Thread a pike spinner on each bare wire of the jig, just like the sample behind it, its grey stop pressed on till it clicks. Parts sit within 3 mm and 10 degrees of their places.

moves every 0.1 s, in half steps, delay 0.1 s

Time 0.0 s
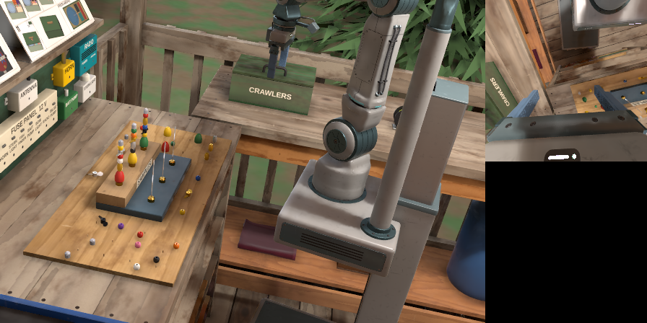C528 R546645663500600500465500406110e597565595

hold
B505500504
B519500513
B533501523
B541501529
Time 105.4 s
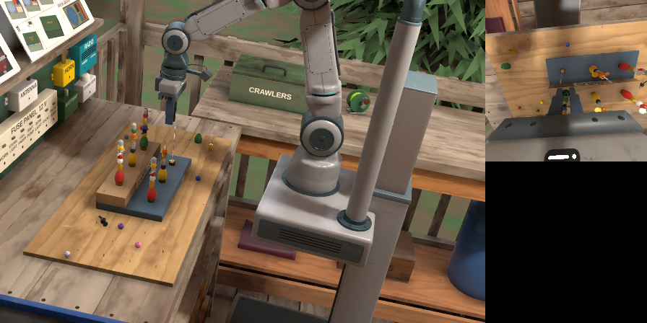C528 R473670606500600500483500402012e550568604

R498506416
R500510441
R500510467
R500506486
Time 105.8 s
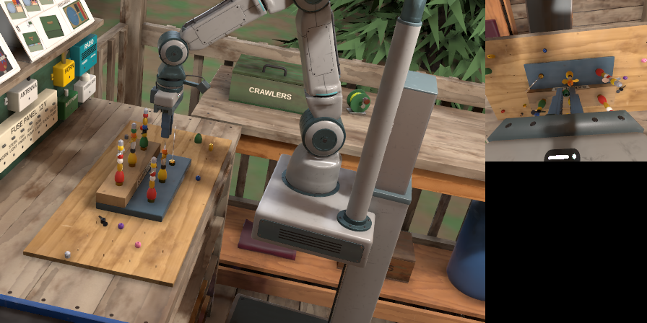C528 R473671588500600500483500402012e548569601

hold
hold
hold
hold
R500504500
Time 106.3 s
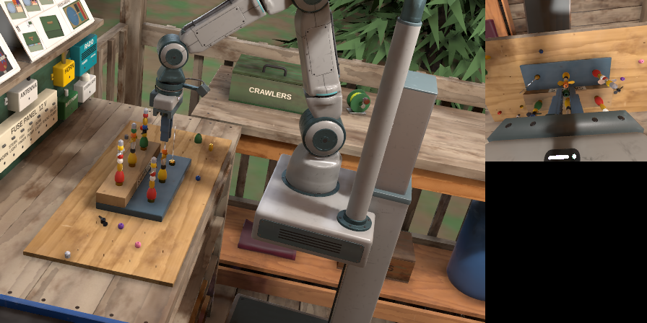C528 R473672586500600500483500402012e548569600

R500510500
R500512500
R500512500
R500516500
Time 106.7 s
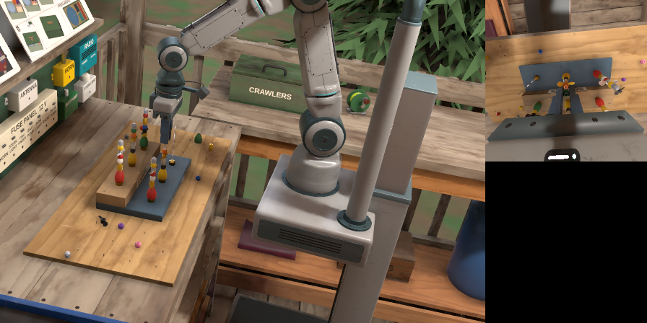C528 R473674586500600500483500402012e547569600

R500520500
R500520500
R500518500
R500510500
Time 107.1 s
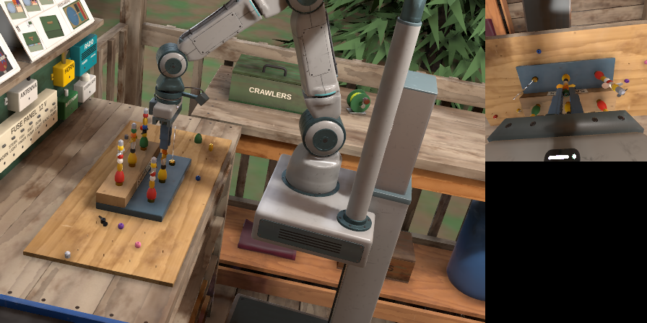C528 R473678586500600500483500402012e545570600

hold
R500500500
hold
R500500500500500500518
hold
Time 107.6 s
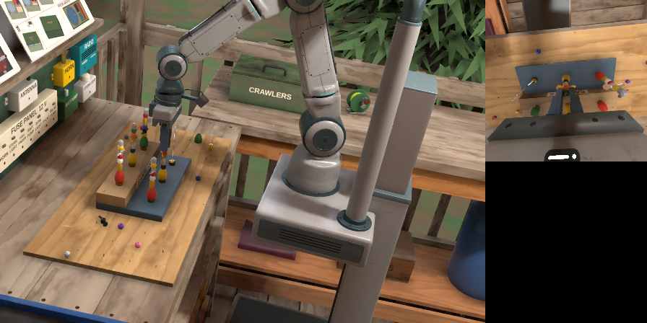C528 R473679586500600500483500402012e544570600

hold
hold
R500498500
R500486500
R500468500
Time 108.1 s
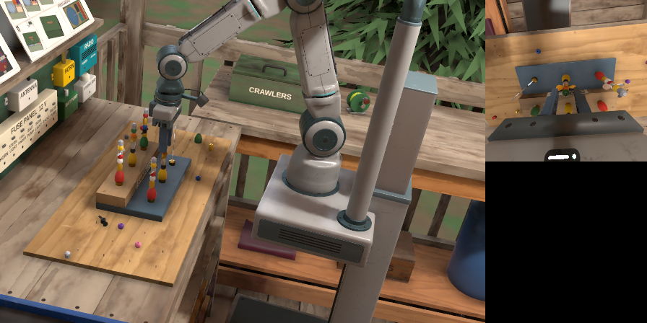C528 R473678586500600500483500402030e544570600

R498442497500500500497
R491422487
R478434459500498500500
R466460432
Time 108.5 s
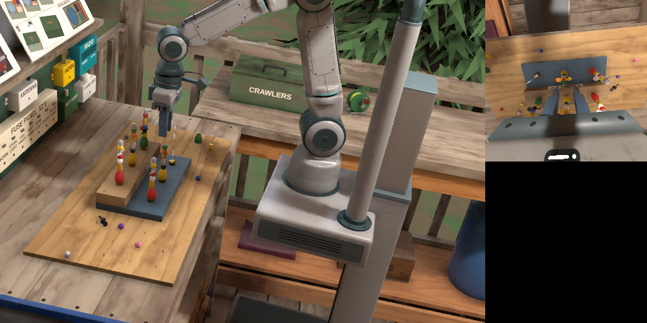C528 R471665584499600500483500402027e549569600

R456496417501498497500
R454520413500496500500
R455534415
R458538416500498500500
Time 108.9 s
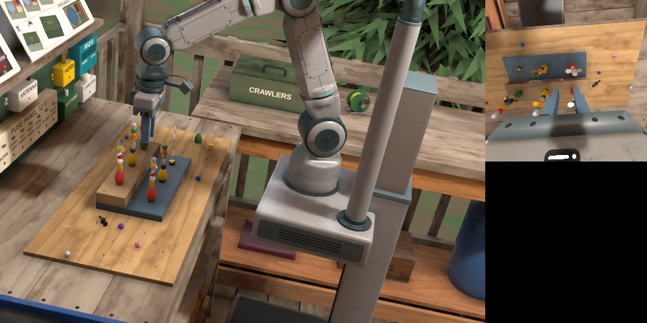C528 R462665566500600500485500401027e540572596

R458542416500496500500
R456544417
R458546420498498501500
R458546420498498501500
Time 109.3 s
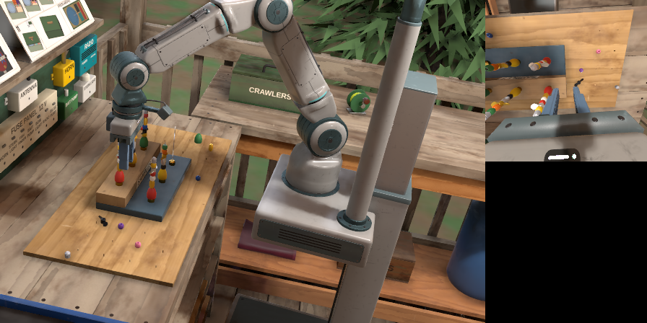C528 R452674547500600501487501401027e525581588

R458548420498496501500
R458548420
R459548422500498500500
R459550422500498500500
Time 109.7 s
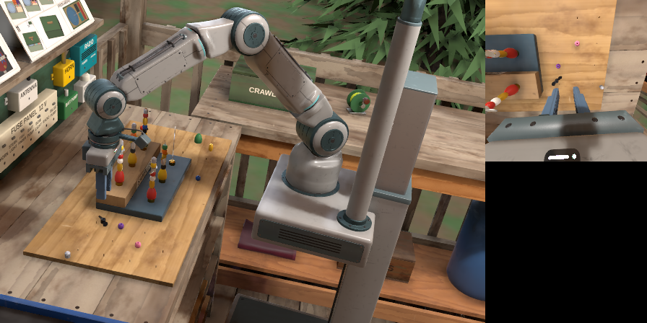C528 R443684530501600500489500401027e513593577

R459552422499496503500
R460550423
R462548429498498501500
R465546439
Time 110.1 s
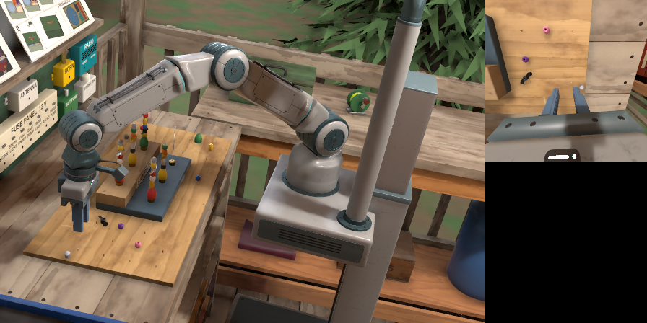C528 R434695513500600500491500400027e503611565

R477538460
R490524478
R496510493
hold
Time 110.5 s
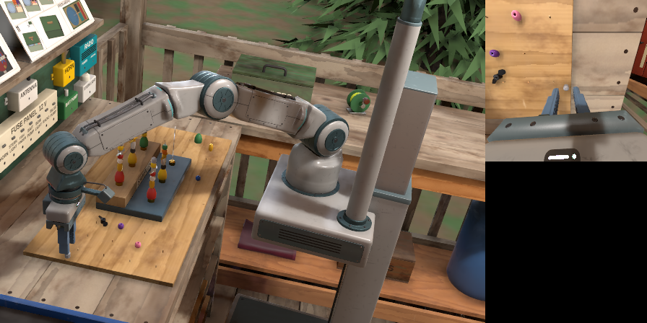C528 R430703505500600500491500400027e499626557

R500500500
hold
R500502500
R501512502
R501522502
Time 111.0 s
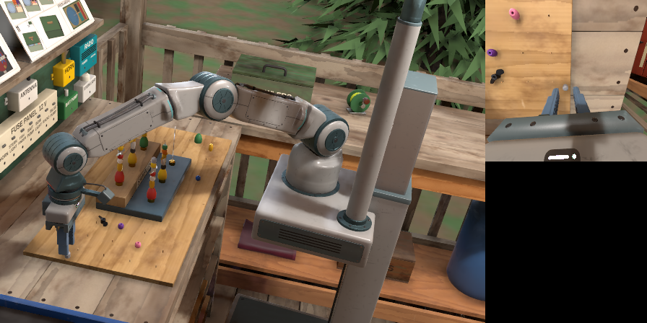C528 R430703505500600500491500400027e499626557

R501524502
R500520500
R501512502
hold
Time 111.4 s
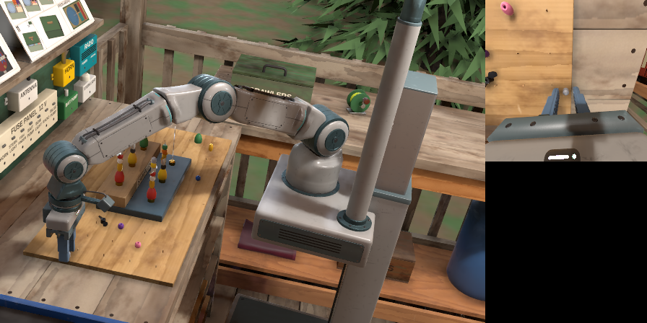C528 R430708505500600500491500400027e498628557

R500500500
hold
R500500500500500500473
hold
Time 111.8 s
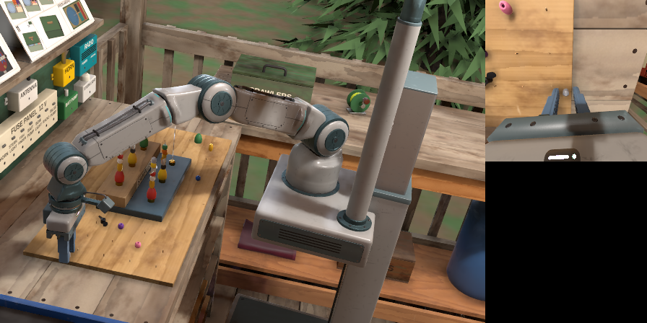C528 R430708505500600500491500400027e498628557

hold
hold
hold
hold
R502486503
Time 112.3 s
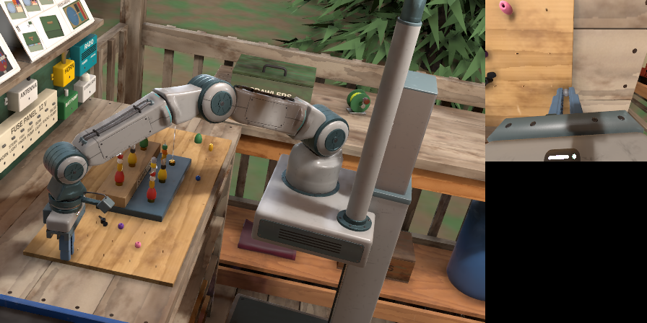C528 R430708505500600500491500400011e498628557

R506470510
R517452530
R525440550
R533438567500502500500e525408558
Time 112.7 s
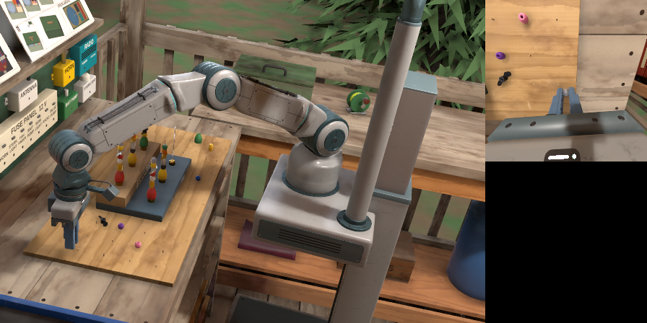C528 R432701509500600500491500400011e500621559

R539442575502504499500
R541448578
R542452580502502499500
R543456582500504500500
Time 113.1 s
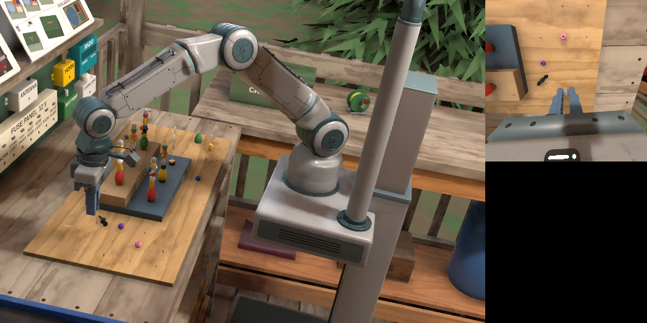C528 R441689526500600500490500401011e507601572

R542458584499504498500
R542460584
R542464584502504499500
R544466583
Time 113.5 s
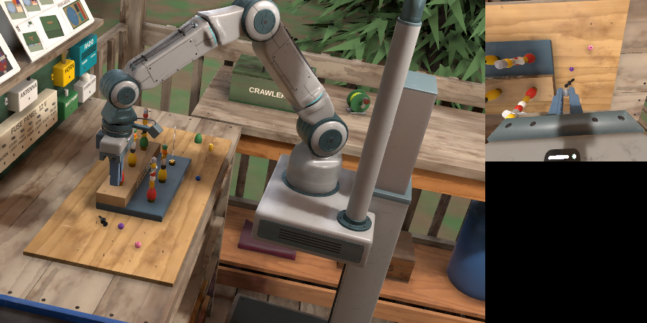C528 R450680544500600499487499401011e518586584

R544466583502502499500
R544468586502504499500
R545472588
R545476588499502498500
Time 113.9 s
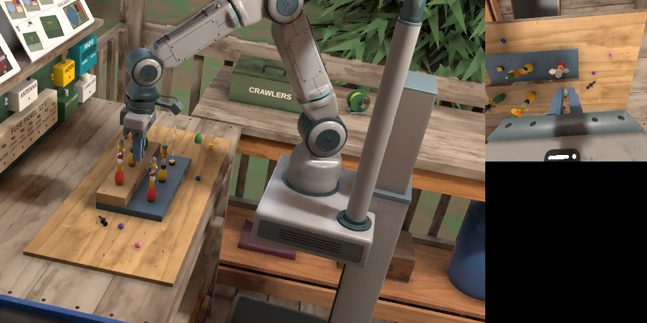C528 R460673562499600500484500401011e531576593

R545480588499502498500
R541488583
R537496572502502499500
R526506548
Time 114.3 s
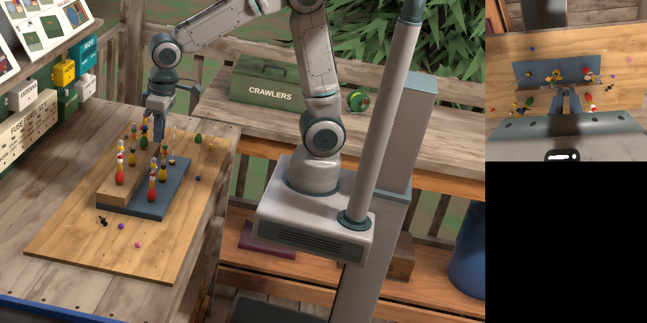C528 R470669581500600499483499401011e544570600

R515514526
R505512511
hold
hold
